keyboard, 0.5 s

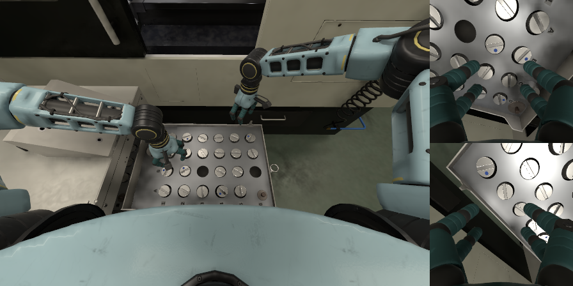R 116 479 389, 1 100 0, -64 0 -77, 56, tips 19 -36 131, 19 36 131, -19 36 131, -19 -36 131. L -163 506 204, 0 100 0, -93 0 -37, 54, tips 19 36 131, 19 -35 131, -19 -35 131, -19 35 131. Base. Head 0 62. Camera 697, 0 88 47, 100 0 0

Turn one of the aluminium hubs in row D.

R> a6 f86 s13 q16 L> d17 f66 s9 e52 z2
